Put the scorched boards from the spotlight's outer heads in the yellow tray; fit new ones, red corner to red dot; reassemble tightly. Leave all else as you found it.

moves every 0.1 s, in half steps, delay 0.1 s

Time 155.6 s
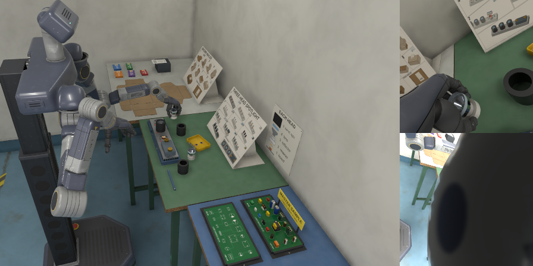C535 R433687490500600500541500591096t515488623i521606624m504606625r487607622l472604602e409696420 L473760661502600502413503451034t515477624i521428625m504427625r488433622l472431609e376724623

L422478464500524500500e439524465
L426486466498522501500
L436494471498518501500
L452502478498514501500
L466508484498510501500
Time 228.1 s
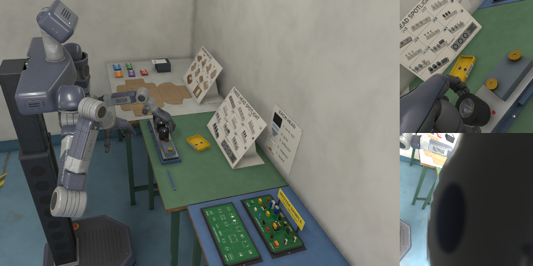C535 R433687490500600500541499591096t515488623i521606624m504606625r487607622l472604602e409696420 L466757613500600499402500481065t515493624i524413625m507413625r490460566l479461560e366729615

L497502500501394502500t500499500i500501500e544514462
L494504500501392502500t500494500i500503500m500502500l500500499
L496502501501398502500t500496500i500504500m500503500l501500500
L497500500503434503500t500495500i500505500m500505500
L497502500503474503500t500495500i500505500m500505500
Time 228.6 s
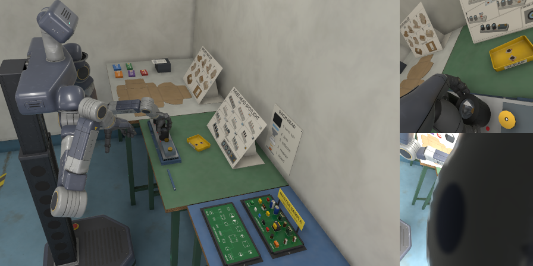C535 R433687490500600500541500591096t515488623i521606624m504606625r487607622l472604602e409696420 L466757613501600500453500412057t515489624i524418625m507416625r490460566l479461559e380729610

L497502500t500501500i500505500m500505500
Lt500499500i500501500m500501500
Lt501487499i499505500m500505499r500500499l500500499
Lt502475496i499511499m499510498r500500497l500500497
L497500500500506500500t502470494i499515498m499513497
L498500501500544500500t502474495i499513498m500511497r500500497l501500497e459506501
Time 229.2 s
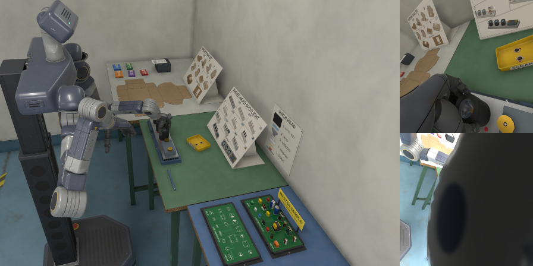C535 R433687490500600500541499591096t515488623i521606624m504606625r487607622l472604602e409696420 L466757612500600500455500411049t515486624i524421625m506421625r490460564l479461557e381729610

L497500503498586501500t502476496i499513498r500500497
L496500501500604500500t502480497i499510499m500509499r500500497l501499498e428508496
L497500500500608500500t500483498i499509499m500507499r500500497l500500498
L497500500500608500500t499486498i499507499m500506499l500500498
L498502501499608498500t499489498i499507499m500505499r500499497l500500498
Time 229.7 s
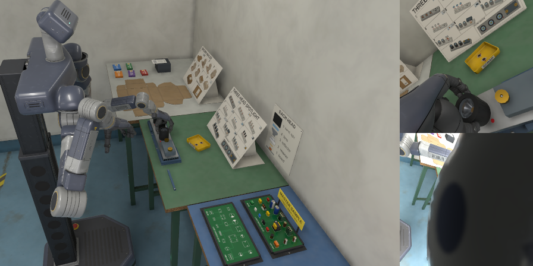C535 R433687490500600501541499591096t515488623i521606624m504606625r487607622l472604602e409696420 L466757612499600501403499474050t516486625i524421626m506421625r490460560l479461554e366729615

L497502500498608501500t499490499i499506499l500499498
L496502501498608501500m500504499
L497502503498608501500t500488499i499507499m501505499r499499499l500499499
L497502503498608501500t500487498i499508499m501506499l500499499
L497500503498608501500t500486498m500507499r500499499
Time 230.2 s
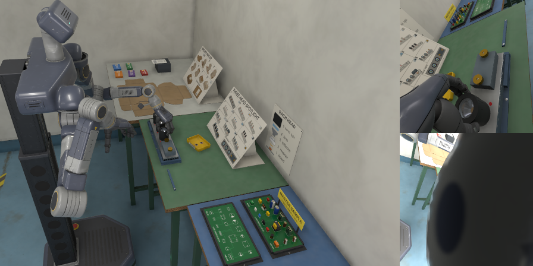C535 R433687490500600501541499591096t515488623i521606624m504606625r487607622l472604602e409696420 L466757612500600501428499569050t515486624i524421625m506421625r490459557l479460551e375713637

L498500501498608501500i499509499r500498499l500499500e598440529
L498500501498608501500l500499500
L498500501500608500500
L498500501500608500500t500487498e609444480
L498500501501602502500t500490499i499507499m500505499
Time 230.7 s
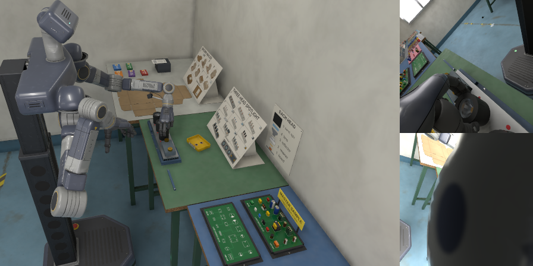C535 R433687490500600500541499591096t515488623i521606624m504606625r487607622l472604602e409696420 L466757613501600500522500598050t515485624i524421625m506421625r490457556l478458551e403698639

L498500501501566502500t500497500i500502500m500502500
L498498501501528502500t500501500i500499500m500499500
Lt500502500i500498500m500498500
L497500500501494502500t500503500i500497500m500497500
L497500500500454500500t500504500i500496500m500496500
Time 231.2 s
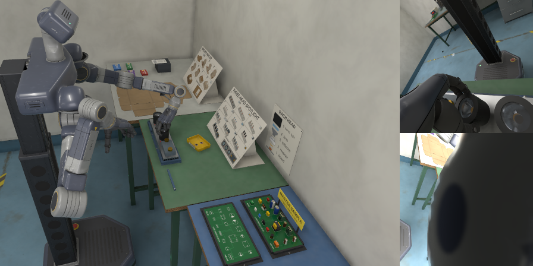C535 R433687490500600500541499591096t515488623i521606624m504606625r487607622l472604602e409696420 L466757613500600500558500581054t515487624i524418625m506418625r490457556l478458551e410694636

L497500500500414500500t500506500i500495500m500495500r500502503l501502503e425534529
L497498500500398500500r500503504l500501502
L496498498499394498500r500502506l500502505
L497498500499392498500e393554501
L499498498500392500500
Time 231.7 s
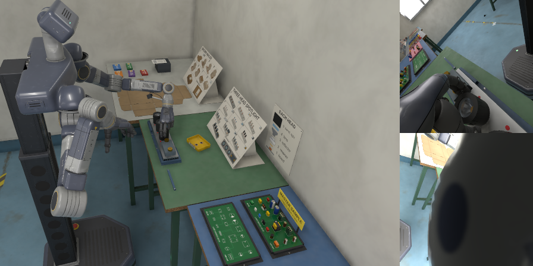C535 R433687491500600500541499591096t515488623i521606624m504606625r487607622l472604602e409696420 L466758613500600501478499597065t515493624i524413625m506413625r490460561l478460555e385707641

L499500498500394500500r500500502l501500502
L497500497500394500500r500500502
L497498497500394500500r500500502l501500502
L499498498502394499500r500500502l500500502
L500498500502392499500
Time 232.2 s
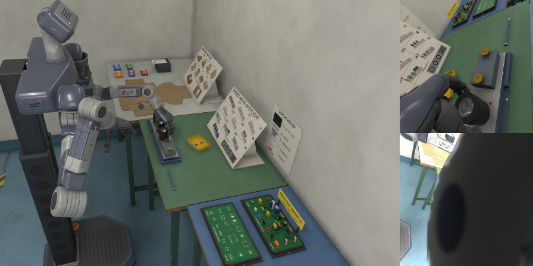C535 R433687490500600500541500591096t515488623i521606624m504606625r487607622l472604602e409696420 L466758613499600500405499532066t515494624i524413625m506413625r490460565l479461559e365722627

L499498498500392500500
L499500498500394500500
L497504500501394502500t500499500i500501500e546516458
L497504500503392503500t500494500i499503500m500503500
L497502503503398503500t500496500i500504500
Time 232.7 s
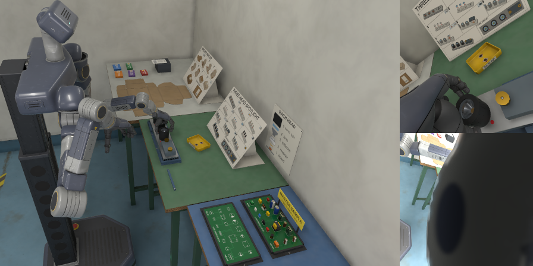C535 R433687490500600500541499591096t515488623i521606624m504606625r487607622l472604602e409696420 L466757612501600499424500435065t515493624i524414625m506413625r490460566l478461560e374730610

L497502500501436502500t500490500i500511500m500511500
L497500500501474502500t500489500i500512500m501512500
L496500501t500497500i500501500m501500500
Lt501486498i499503499m500502498r500500498l500500498
Lt502474495i498509498m499508497r500500497l501500497
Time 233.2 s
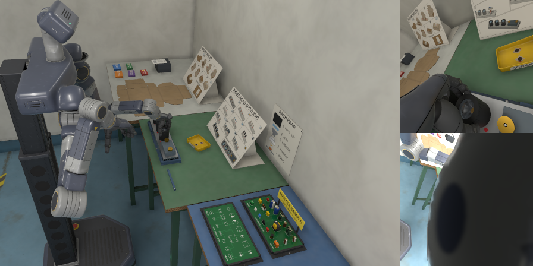C535 R433687490500600500541499591096t515488623i521606624m504606625r487607622l472604602e409696420 L466757612500600500456500410052t515488625i524421625m507420626r490460566l478461559e381729611

Lt503470493i498514498m499513497r500500497
L498500501500506500500r500500497l501499497
L497500503500540500500t502468492i499518497m500516496r500500497e466504503
L497500503500576500500r500500497l500500498
L497500503500590500500r500500497l500500498
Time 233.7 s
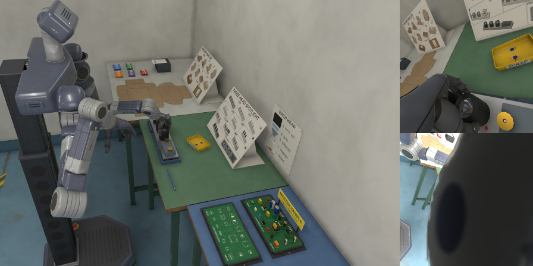C535 R433687490500600501541499591096t515488623i521606624m504606625r487607622l472604602e409696420 L466757612500600500438500422049t515485624i524422625m506421625r490460561l479460555e374730610

L498500501500594500500e445498510
L498500501500596500500r500499497l500499498
L498500501500596500500
L498500501499594498500e490458584
L497500503499594498500i498516497r499499499l500499499
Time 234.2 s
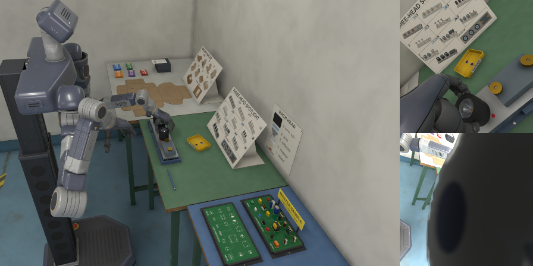C535 R433687490500600501541499591096t515488623i521606624m504606625r487607622l472604602e409696420 L466758612499600501400499499049t515485624i524422625m506422625r490459557l478459552e365725623

L497500503500594500500
L498500501500594500500
L498500501498594501500r500498499
L497500503498596501500
L498500501499596498500
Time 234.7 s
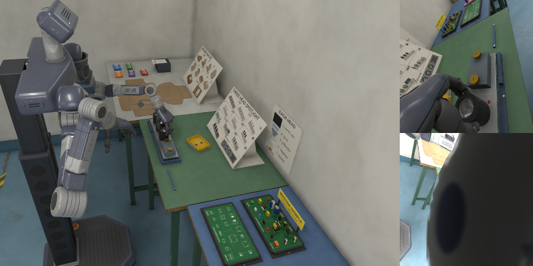C535 R433687490500600501541499591096t515488623i521606624m504606625r487607622l472604602e409696420 L466758612499600501437499577049t515485624i524422625m506421625r490457556l478458551e378710640

L498500501499590498500
L498500501500564500500
L497500500500538500500
L496500501500526500500t498468492i499518497m500514497
L496500501501524502500e528480502
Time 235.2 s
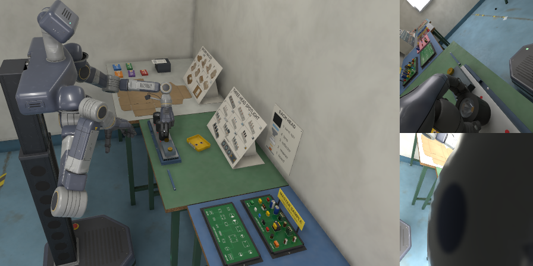C535 R433687490500600500541499591096t515488623i521606624m504606625r487607622l472604602e409696420 L466758613501600500492500600049t518485624i523421625m506422625r490457556l478458551e392703641

L496500501501524502500
L496500501498524501500t496468492
L496500501498526501500
L494500500500526500500
L494500500502526499500t492469492
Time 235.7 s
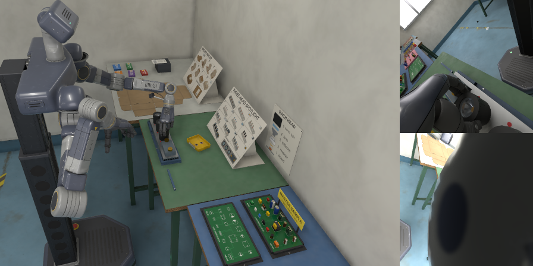C535 R433687490500600500541499591096t515488623i521606624m504606625r487607622l472604602e409696420 L466758613500600500513500599048t520484624i524421625m504422625r490457556l478458551e398700640

L496500501501526502500
L496500501501520502500t490469491m503514496
L497498500500500500500t489470491
Lt488469491
hold
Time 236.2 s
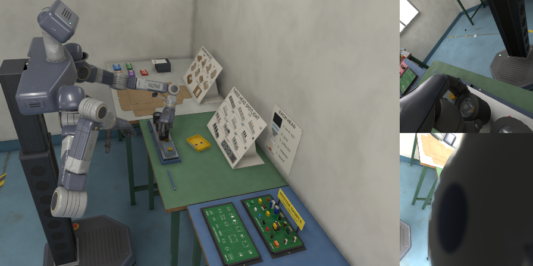C535 R433687490500600501541499591096t515488623i521606624m504606625r487607622l472604602e409696420 L466758613500600500521500598048t520484624i524421625m504422625r490457556l478458551e400699640

Lt488469491
hold
Lt490470492i499517497
Lt494486498i499508499m501507499
Lt501500500i499500500m500500501
Lt500501500i500498500m500498500
Lt500502500i500497500m500497500
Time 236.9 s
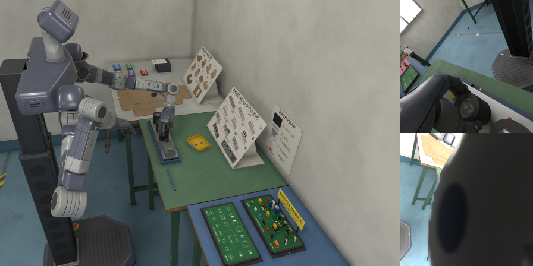C535 R433687490500600500541499591096t515488623i521606624m504606625r487607622l472604602e409696420 L466757612500600500522500598051t521486625i524420625m504421626r490457556l478458551e400699640

L498500501t499503500i500497500m500497499
Lt498509500i500493500m501492500r500502502l500501502
Lt497507500i500496500m502493500r500501504l501502503
Lt496504500m502497500r500503504l501502506
Lr500501505
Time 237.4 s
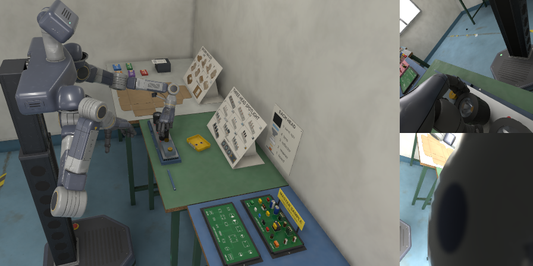C535 R433687490500600500541499591096t515488623i521606624m504606625r487607622l472604602e409696420 L466758613500600500523500597066t518494625i524413625m505412625r490458559l478460554e401699640

Lr500500504l500500503
Lt499499500r500500504l500500502
Lr500500502l500500502
Lr500500502
hold
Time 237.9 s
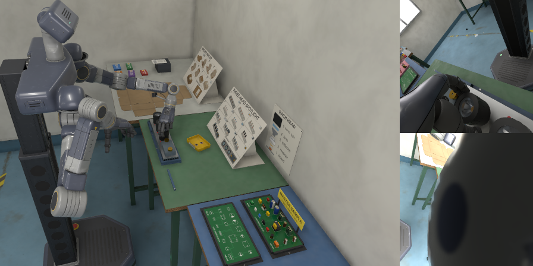C535 R433687490500600500541499591096t515488623i521606624m504606625r487607622l472604602e409696420 L466758613500600500523500597066t515493625i524413625m506413625r490459565l478461559e401699639

hold
L497488500
L497470500t500501500i500498500m500499500
L497458500t500510500i500490500m500490500
L496456498t500517499i500485500m500482500
L489458496t500516498i499487500m500484500
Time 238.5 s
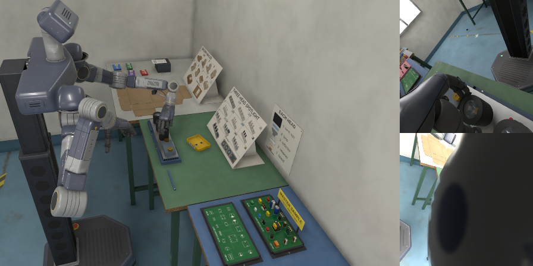C535 R433687490500600500541499591096t515488623i521606624m504606625r487607622l472604602e409696420 L466751613500600500523500597079t515500625i524406626m506406626r490459565l478461559e400697641

L478458495e485490516
L468448493i500496499e474490519
L457436489e468490522
L454432489
L457438489
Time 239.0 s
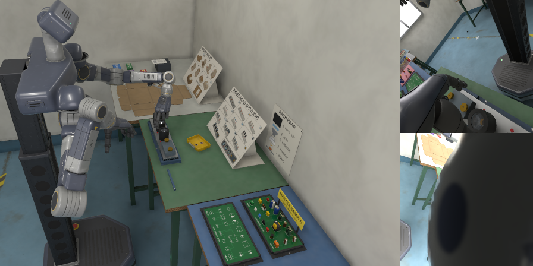C535 R433687490500600500541500591096t515488623i521606624m504606625r487607622l472604602e409696420 L458736611501600500523499597096t515512623i524395624m506394625r490459565l478461559e393694646

L467450492
L476464494e488484513
L486480496e493482511
Le498490504
hold
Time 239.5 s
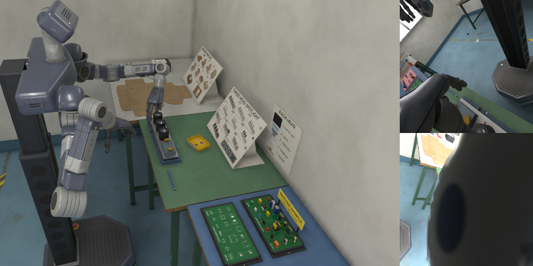C535 R433687490500600501541499591096t515488623i521606624m504606625r487607622l472604602e409696420 L451726609500600500523500597096t515512623i524394624m506394625r490459565l478461559e389691649

hold
hold
hold
hold
hold
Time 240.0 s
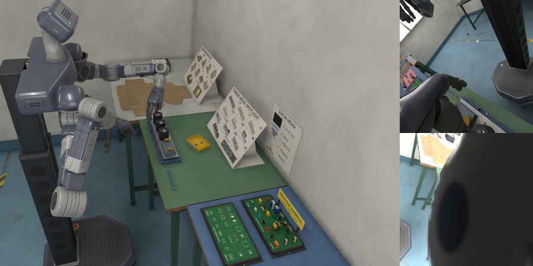C535 R433687490500600500541499591096t515488623i521606624m504606625r487607622l472604602e409696420 L452726609500600500523500597096t515512623i524394624m506394625r490459565l478461559e389691649

hold
hold
L497498500
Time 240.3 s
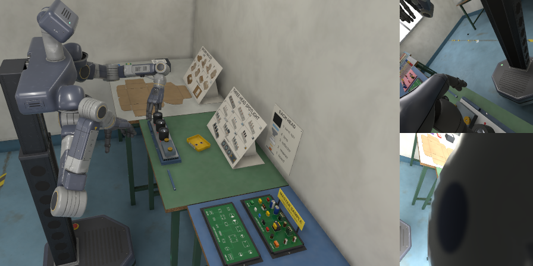C535 R433687490500600500541499591096t515488623i521606624m504606625r487607622l472604602e409696420 L452726609500600500523500597096t515512623i524394624m506394625r490459565l478461559e389691649

done
